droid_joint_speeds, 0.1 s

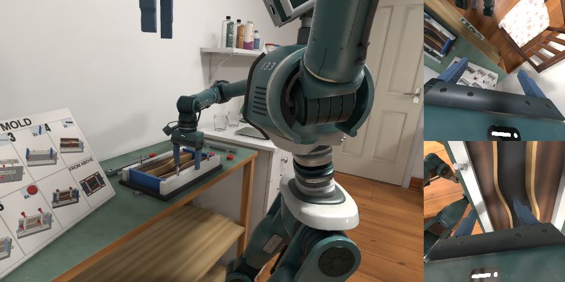R joints 66 54 -84 128 -109 88 13, 338 -187 905, 0 1 -100, 87 -50 0, 81. L joints -11 136 47 101 -38 103 -138, 332 252 1308, 0 0 -100, 0 100 0, 110. Torso joints 431. Base. Camera 223 721 1262, 3 -96 -28, -100 -4 4

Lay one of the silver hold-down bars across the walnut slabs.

[0.33, -0.19, 0.27, -0.58, 0.44, 0.25, -0.42, 0.32, -0.01, 0.01, 0.00, -0.01, 0.00, 0.00, 0.00, 0.00, -0.001, 0.000, 0.000, 0.00]
